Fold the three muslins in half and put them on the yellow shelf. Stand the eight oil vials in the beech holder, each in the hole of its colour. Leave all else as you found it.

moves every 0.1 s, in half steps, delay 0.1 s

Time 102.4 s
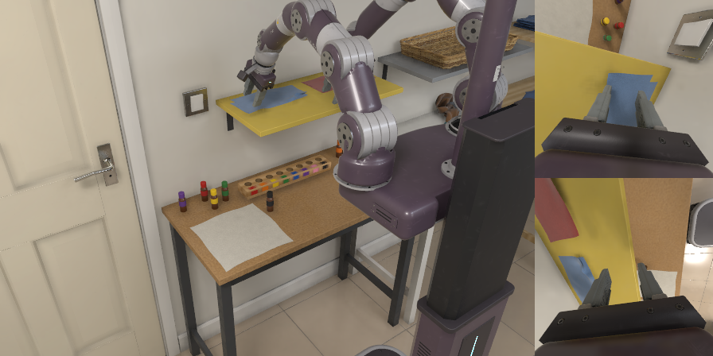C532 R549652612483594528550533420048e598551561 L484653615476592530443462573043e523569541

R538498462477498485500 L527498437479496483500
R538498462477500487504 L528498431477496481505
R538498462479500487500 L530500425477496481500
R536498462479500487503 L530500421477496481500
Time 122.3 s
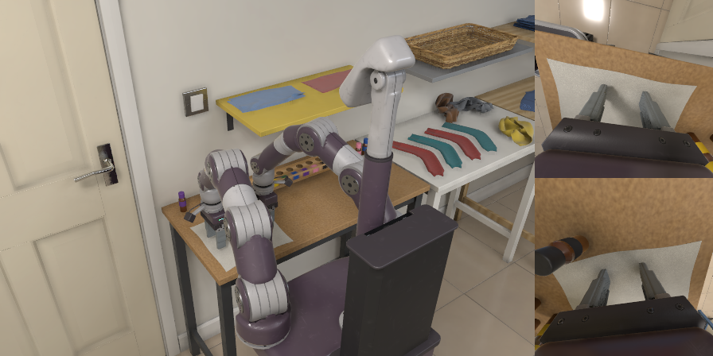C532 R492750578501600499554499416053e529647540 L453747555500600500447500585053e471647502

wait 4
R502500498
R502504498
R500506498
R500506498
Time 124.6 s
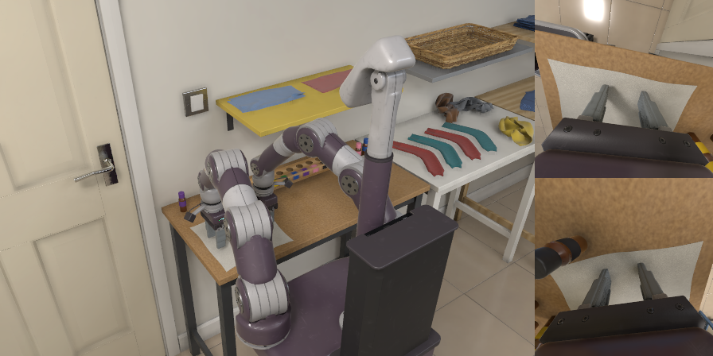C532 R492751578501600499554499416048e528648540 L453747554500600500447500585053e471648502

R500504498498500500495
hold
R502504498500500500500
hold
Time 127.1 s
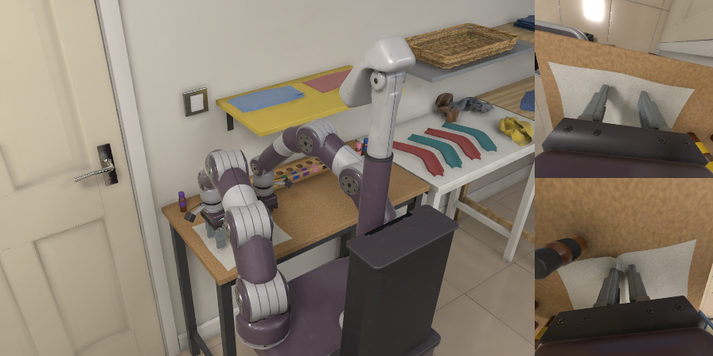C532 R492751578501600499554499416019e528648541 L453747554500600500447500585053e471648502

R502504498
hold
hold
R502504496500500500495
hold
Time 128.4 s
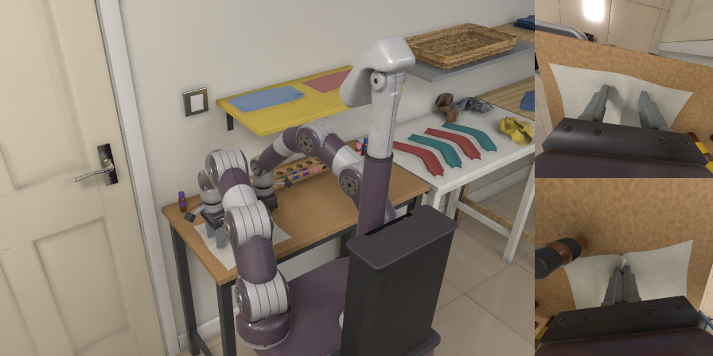C532 R492751579501600499554499416002e528648541 L453747555500600500447500584053e471648502

hold
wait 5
L500502500
L502506502502500500500
L502506502
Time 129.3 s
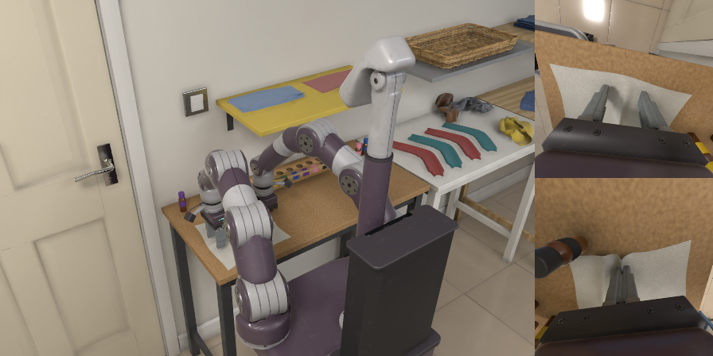C532 R492751579501600499554499416002e528648541 L452747555500600500447500584053e471648503

L502506502
hold
hold
hold
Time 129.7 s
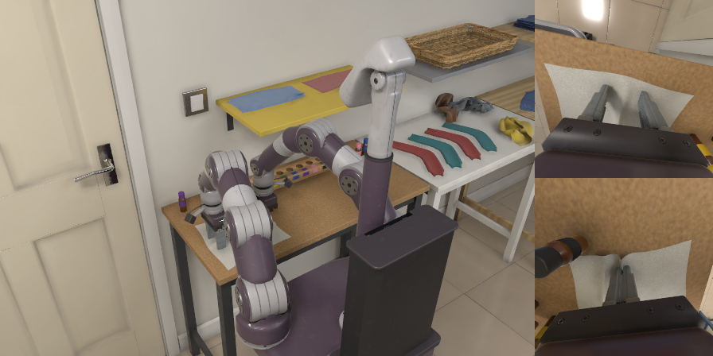C532 R492751579501600499554499416002e528648541 L453749555500600501447499585053e471649503

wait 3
L500498500
hold
hold
L502500500
hold
L502502500
L500504498
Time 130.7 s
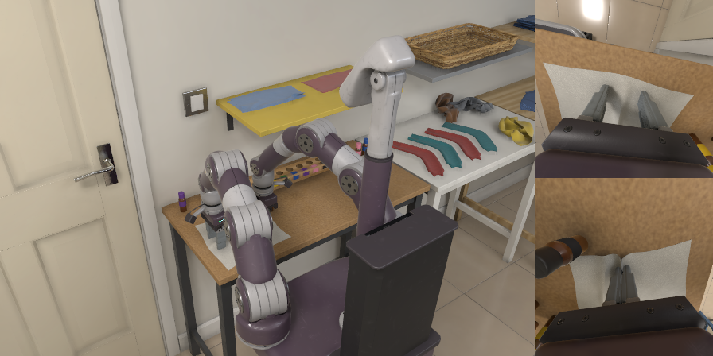C532 R492751579501600499554499416002e528648541 L453749556500600501447499584053e471649503

L500504498
L500504498
L502504500
L502506500
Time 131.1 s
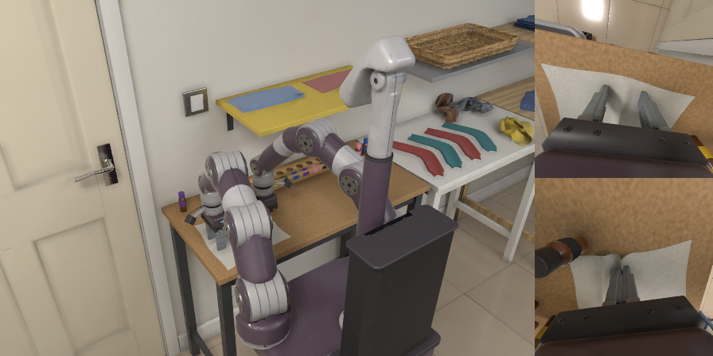C532 R492751579501600499554499416002e528648541 L453750555500600501447499584053e470649504

hold
hold
hold
hold
L502504500
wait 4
L502504500500500500495
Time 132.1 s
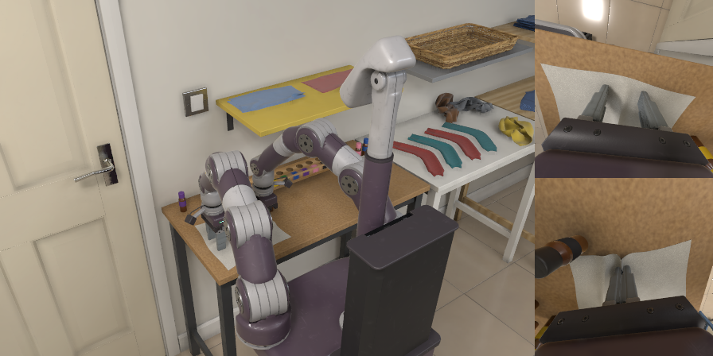C532 R492751579501600500554499416002e528648541 L453750555500600501447499584053e471650504

hold
hold
hold
L502504498502500500495
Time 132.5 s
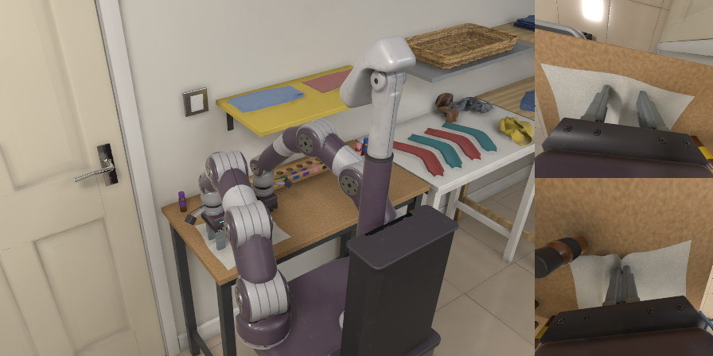C532 R492751579501600499554499416002e528648541 L453750556499600500447499584048e471650504

hold
hold
hold
L500506498500500500495
hold
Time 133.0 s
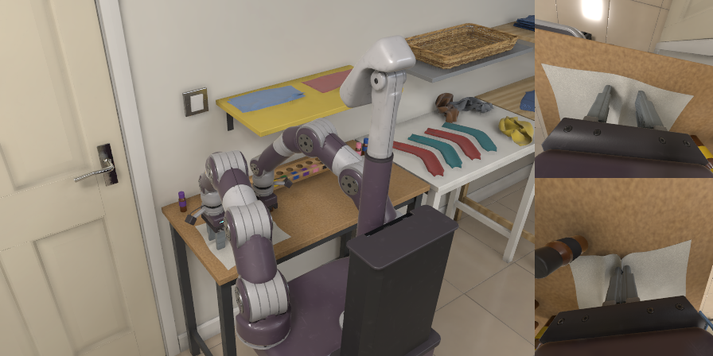C532 R492751579501600499554499416002e528648541 L453750555499600501447499585039e471649504

R502506498 L500504500
hold
L500504500500500500495
hold
hold
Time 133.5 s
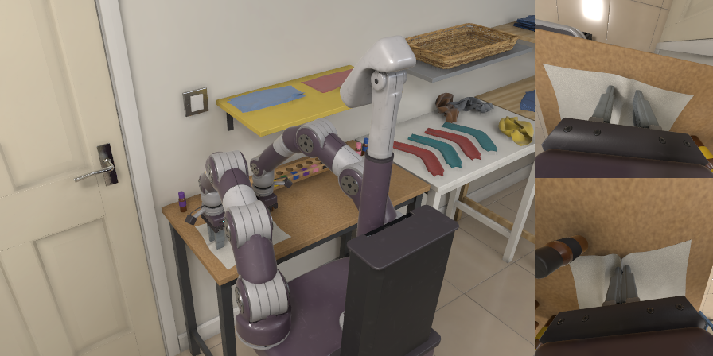C532 R492751579501600499554499416002e528648541 L453750555499600501447499585034e471650504

hold
L500506500500500500495
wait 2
L500504498
L500504498500500500494
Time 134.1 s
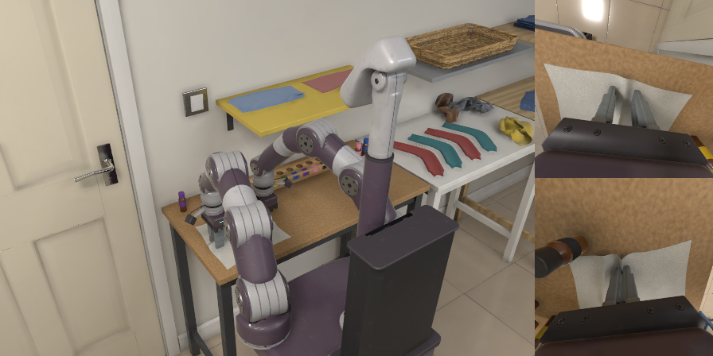C532 R492751579501600500554499416002e528648541 L453750555499600501447499585030e471650504

hold
hold
L502506500
L502506500500500500495
hold
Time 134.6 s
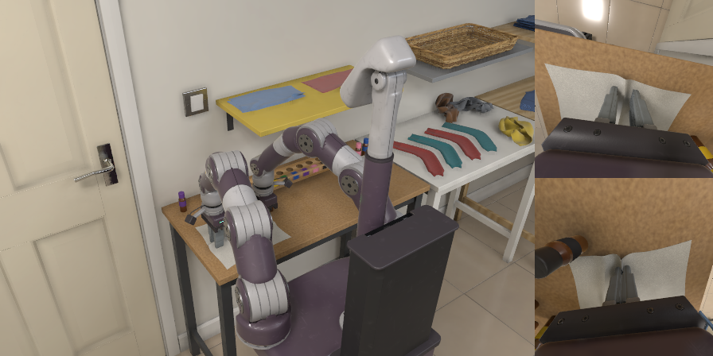C532 R492751579501600500554499416002e528648541 L453750556499600501447499585019e471650504

L500504498
hold
L500506498500498500495
hold
L502506498500500500500
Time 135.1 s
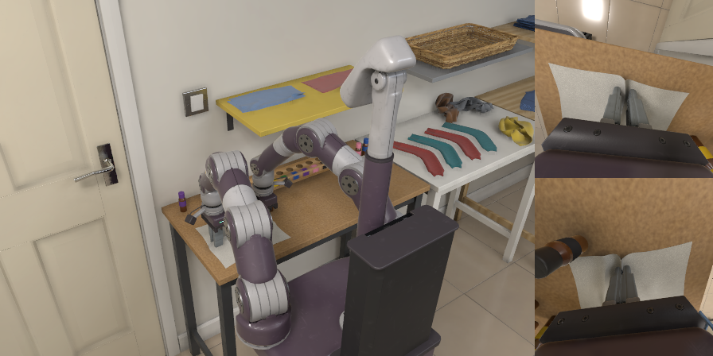C532 R492751579501600499554499416002e528648541 L453750556499600501446499584015e471650504

hold
L500504498500500500495
hold
L500506498
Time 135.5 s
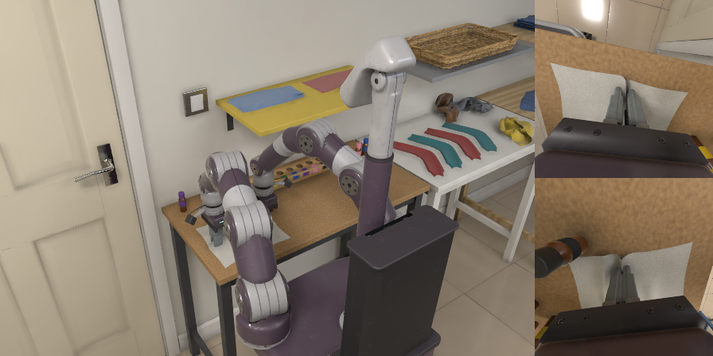C532 R492751579501600499554499416002e528648541 L453750556499600501446499584010e471650504

hold
L500506498500500500497
L500504498
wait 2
L500506498500500500495
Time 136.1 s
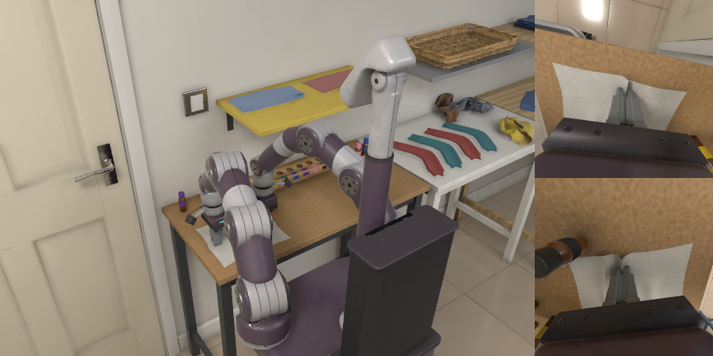C532 R492751579501600499554499416002e528648541 L453750556499600501446499584005e471649504

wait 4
L500504498
hold
hold
R502504498
R502502496502502502500 L500502498502500500500
R502498496504502504500 L500498498506500502500
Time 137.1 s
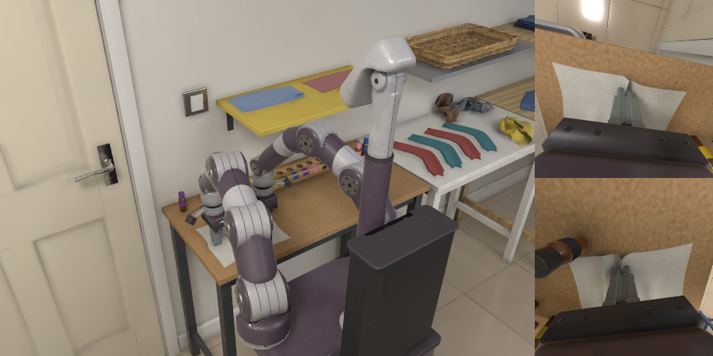C532 R492751579500600500554500416002e528648540 L453750555499600501446499584002e471649503

R500494496506500504500 L500492498508500504500
R500486496510500507500 L502486496510500507500
R498480496514500509500 L502480494510500509500
R500476496514500509500 L500476494512500509500
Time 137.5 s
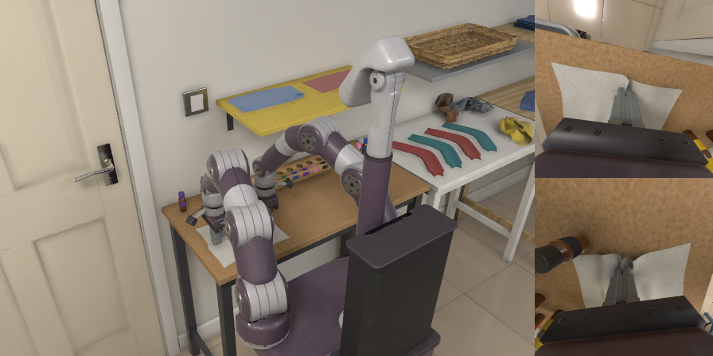C532 R492749578495600507553508416002e530644537 L453747555495600508446490584002e472645500

R500474496514502509500 L500474496514500509500
R500470494515502511500 L502472494514500509500
R502468492514500509500 L504468492514500509500
R502466492512500509500 L503466490512500509500
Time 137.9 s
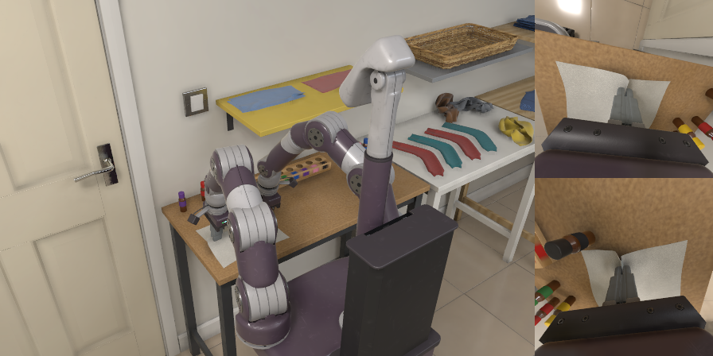C532 R492743577489598518552521417002e534638531 L453741554489598518447478582002e475639493

R502466492512500509500 L503466490510500509500
R503466490512500507500 L503466490510500507500
R505464488510500507500 L503464490510500507500
R505462488510500507500 L505464488510500507500
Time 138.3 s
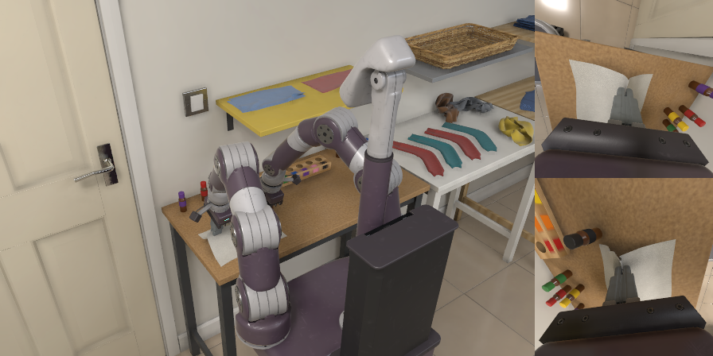C532 R492735575483595526551531419002e539633525 L453734552484595526449469580002e478634486

R505464488510500505500 L507464488510500507500
R507464488508500504500 L507464488508500504500
R507464488506500504500 L505464490506500504500
R507466488506500504500 L507464490506500504500
